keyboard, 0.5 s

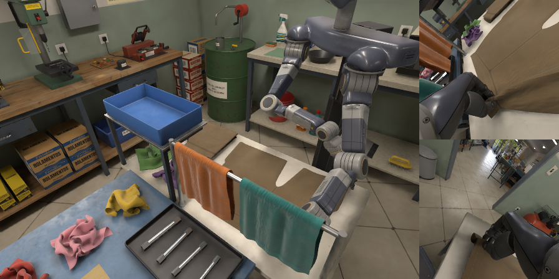R 550 785 752, 6 100 -6, 63 -8 -77, 0, tips 15 33 123, 21 47 125, 4 45 124, -12 47 121, -27 85 110. L 193 807 516, 2 100 -2, 75 -3 -66, 1, tips 16 -34 125, 22 -51 126, 1 -50 125, -13 -47 121, -28 -49 109. Base. Camera 845, -3 58 81, 100 5 0

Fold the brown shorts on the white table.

R> a21 r54 w18 k3 q2 l3 L> a10 r28 w9 k2 q1 l3 x1 thumb 1 -1 0 index 0 0 -1 middle 1 1 0
